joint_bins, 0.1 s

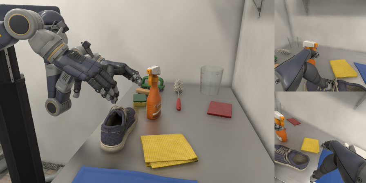R joints -11 84 -60 60 67 -68 24, 516 230 1109, -13 23 -96, 69 72 7, 96, tips 15 -13 123, 21 105 124, 4 106 126, -13 107 122, -28 104 102. L joints 60 -1 -26 144 -6 -79 50, 378 397 1063, 70 2 -71, -21 -95 -24, 96, tips 15 12 123, 21 -105 124, 4 -107 125, -12 -107 121, -28 -105 102. Torso joints 601. Camera 1031 53 1307, -80 49 -34, 52 85 -1

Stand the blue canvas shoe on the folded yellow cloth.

131 129 131 126 130 126 123 255 128 128 128 128 128 128 128 128 128 128 128 128 128 128 128 125 138 126 125 131 116 122 255 128 128 128 128 128 128 128 128 128 128 128 128 128 128 128 128
